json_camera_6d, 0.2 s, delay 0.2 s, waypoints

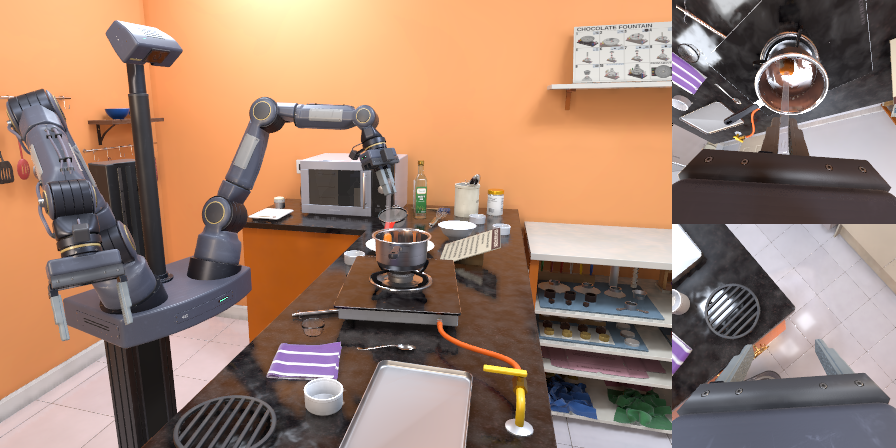R -405 171 836, 27 96 -12, -80 15 -59, 88. L 154 -97 1423, 30 95 -11, 75 -16 64, 12. Base. Camera 1430, -1 -97 -24
{"right": {"position": [-0.405, 0.171, 0.836], "rotation": [0.543, -0.249, -0.802, -0.797, 0.151, -0.586], "gripper": 0.088}, "left": {"position": [0.154, -0.097, 1.423], "rotation": [-0.589, 0.271, 0.761, 0.751, -0.164, 0.640], "gripper": 0.012}, "base": [0.000, 0.000, 0.000]}

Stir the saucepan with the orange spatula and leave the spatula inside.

{"right": {"position": [-0.405, 0.172, 0.835], "rotation": [0.543, -0.249, -0.802, -0.797, 0.151, -0.585], "gripper": 0.088}, "left": {"position": [0.193, -0.082, 1.361], "rotation": [-0.586, 0.272, 0.763, 0.751, -0.170, 0.638], "gripper": 0.000}, "base": [0.000, 0.000, 0.000]}
